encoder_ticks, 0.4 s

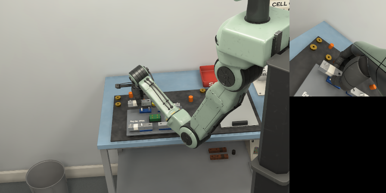R joints 3 21 98 -24 -89 36, 683 -103 93, 2 -1 -100, 70 -71 2, 18, tips 19 37 148, 31 74 150, 8 75 150, -13 51 68. Torso joints 639. Base. Camera -501 911 1222, 61 -54 -58, -70 -71 -8
2085,2288,3163,1775,1038,2459,18,19,37,148,31,74,150,8,75,150,-13,51,68,639,0,0,2048

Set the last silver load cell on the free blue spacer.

2083,2282,3157,1771,1050,2469,3,22,68,137,29,59,145,7,61,144,-13,51,68,639,0,0,2048
